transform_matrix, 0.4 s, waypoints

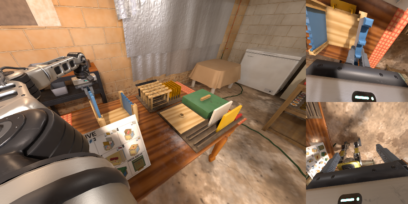R 353 -196 550, 0 0 -100, 0 -100 0, 110. L 227 716 293, 0 0 -100, -99 12 0, 14. Base. Head 46 35. Camera 101 63 646, 57 58 -58, 72 -70 0
right matrix: 1.000 0.000 0.000 0.353 0.000 -1.000 0.001 -0.196 0.000 -0.001 -1.000 0.550; gripper: 0.110
left matrix: -0.124 -0.992 0.003 0.227 -0.992 0.124 0.001 0.716 -0.002 -0.003 -1.000 0.293; gripper: 0.014
base: 0.000 0.000 0.000
head: 0.801 0.619

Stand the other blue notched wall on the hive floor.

right matrix: 1.000 0.000 0.001 0.353 0.000 -1.000 0.001 -0.196 0.001 -0.001 -1.000 0.550
left matrix: -0.121 -0.993 0.000 0.227 -0.993 0.121 0.002 0.717 -0.002 0.000 -1.000 0.199; gripper: 0.000
